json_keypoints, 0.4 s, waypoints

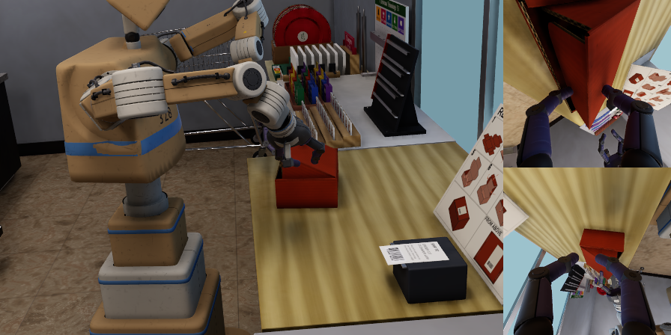R 463 -258 181, 26 62 -74, -97 17 -19, 25, tips 0 -21 146, 0 20 147. L 416 21 122, 46 -46 -76, 85 -2 53, 43, tips 0 31 146, 0 -29 146. Base. Camera 510 -1633 669, -11 93 -34, 99 10 -7
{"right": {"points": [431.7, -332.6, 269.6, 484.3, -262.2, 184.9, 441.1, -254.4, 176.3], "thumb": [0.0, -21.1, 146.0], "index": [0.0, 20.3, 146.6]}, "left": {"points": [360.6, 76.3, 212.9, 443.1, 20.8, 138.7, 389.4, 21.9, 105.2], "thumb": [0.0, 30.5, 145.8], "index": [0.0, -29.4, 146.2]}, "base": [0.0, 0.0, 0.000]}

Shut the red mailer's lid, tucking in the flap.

{"right": {"points": [432.0, -332.6, 269.5, 484.6, -262.2, 184.8, 441.2, -254.4, 176.3], "thumb": [0.0, -21.0, 146.0], "index": [0.0, 20.2, 146.7]}, "left": {"points": [353.2, 76.5, 201.3, 433.1, 21.1, 126.9, 393.2, 22.0, 99.2], "thumb": [0.0, 26.3, 145.3], "index": [0.0, -23.4, 144.7]}}
